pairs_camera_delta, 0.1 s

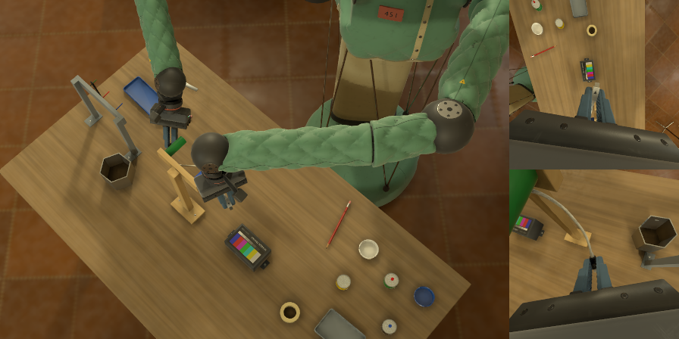R -254 -78 1790, -8 82 56, -98 -17 12, 10. L -66 78 1445, 13 55 83, -90 42 -13, 10. Camera 1787, -4 -39 -92

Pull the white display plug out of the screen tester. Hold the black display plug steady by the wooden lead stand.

R: position x=+8 y=+10 z=+9 rotation rx=-2.1 ry=-0.6 rz=-0.2 grip=-9 | L: position x=+18 y=+31 z=+28 rotation rx=+4.5 ry=-3.6 rz=-1.7 grip=-10
